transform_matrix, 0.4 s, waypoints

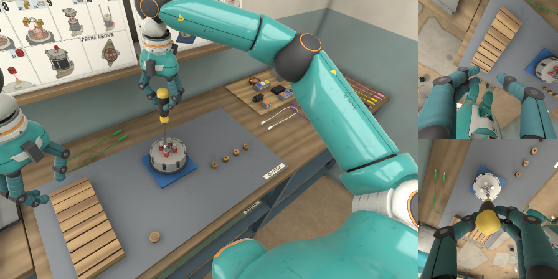R 565 -86 315, -1 0 -100, -82 -57 1, 21, tips 0 -20 145, 12 20 146, -12 15 145. L 479 209 292, 0 0 -100, 50 -87 0, 30, tips 0 24 145, 12 -23 147, -12 -23 147. Base. Camera 130 133 692, 50 -47 -73, -60 -79 9
right matrix: 0.572 -0.820 -0.009 0.565 -0.820 -0.572 -0.002 -0.086 -0.004 0.009 -1.000 0.315; gripper: 0.021; thumb: 0.000 -0.020 0.145; index: 0.012 0.020 0.146; middle: -0.012 0.015 0.145
left matrix: 0.868 0.496 -0.004 0.479 0.496 -0.868 0.000 0.209 -0.004 -0.002 -1.000 0.292; gripper: 0.030; thumb: 0.000 0.024 0.145; index: 0.012 -0.023 0.147; middle: -0.012 -0.023 0.147
base: 0.000 0.000 0.000

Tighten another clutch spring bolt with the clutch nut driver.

right matrix: -0.287 -0.958 -0.007 0.565 -0.958 0.287 -0.004 -0.087 0.006 0.006 -1.000 0.316; gripper: 0.006; thumb: 0.000 -0.011 0.141; index: 0.012 0.009 0.143; middle: -0.012 0.009 0.143
left matrix: 0.868 0.497 -0.003 0.478 0.497 -0.868 0.003 0.209 -0.001 -0.004 -1.000 0.292; index: 0.012 -0.022 0.147
